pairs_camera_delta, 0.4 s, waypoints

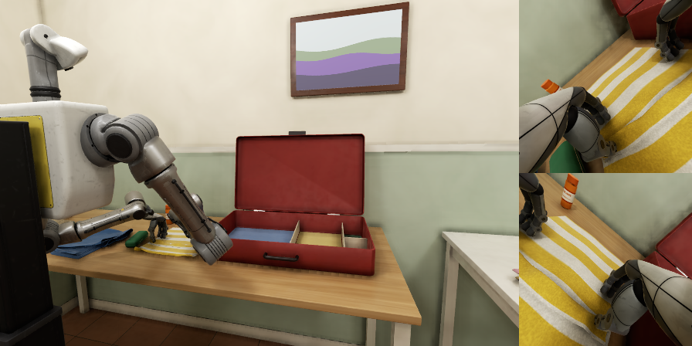R -273 315 1292, 3 99 14, 17 -14 97, 40, tips 14 23 134, 25 79 135, 6 79 135, -12 79 131. L -488 313 1346, 2 99 14, -40 13 -91, 40, tips 14 -23 134, 25 -79 135, 7 -79 135, -12 -79 131. Base. Camera 509, -2 -99 -14

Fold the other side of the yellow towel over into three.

R: position x=+17 y=-9 z=+61 rotation rx=+0.2 ry=+0.0 rz=+0.0 grip=-1 thumb thumb_x=+0 thumb_y=-1 thumb_z=+0 index index_x=+0 index_y=+0 index_z=+0 middle middle_x=+0 middle_y=+0 middle_z=+0 ring ring_x=+0 ring_y=+0 ring_z=+0 | L: position x=+17 y=-10 z=+62 rotation rx=+0.2 ry=+0.0 rz=-0.1 grip=-1 thumb thumb_x=+0 thumb_y=+1 thumb_z=+0 index index_x=+0 index_y=+1 index_z=+0 middle middle_x=+0 middle_y=+0 middle_z=+0 ring ring_x=+0 ring_y=+0 ring_z=+0 | base forward=+0 left=+0 turn_left=+0.0
